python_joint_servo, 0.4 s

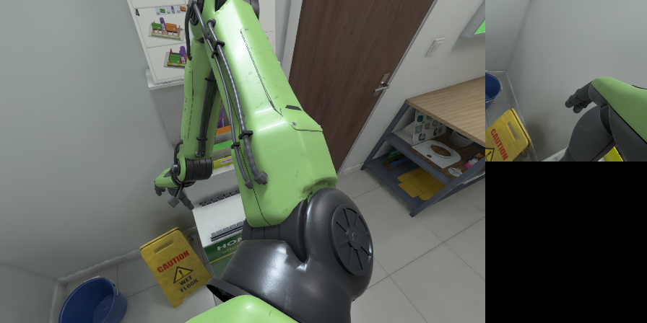R joints -53 139 134 -44 139, 425 -261 1094, 0 0 -100, 100 0 0, 96, tips 15 -12 123, 24 105 124, 6 106 125, -10 40 66. Torso joints 873. Base. Head -62 48. Camera 87 -70 1627, 32 -59 -74, -88 -47 0
arm.servo_j([-0.923, 2.428, 2.345, -0.773, 2.428])
arm.gripper.move(0.096)
arm.move_thumb(0.015, -0.012, 0.123)
arm.move_index(0.024, 0.105, 0.124)
arm.move_middle(0.006, 0.106, 0.125)
arm.move_ring(-0.010, 0.040, 0.066)
torso.move(0.873)
base.move(0.000, 0.000, 0.000)
head.move(-1.081, 0.837)

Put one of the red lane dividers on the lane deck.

arm.servo_j([-0.914, 2.388, 2.212, -0.616, 2.246])
arm.gripper.move(0.078)
arm.move_thumb(0.015, 0.000, 0.124)
arm.move_index(0.024, 0.090, 0.125)
arm.move_middle(0.006, 0.094, 0.125)
head.move(-1.079, 0.837)
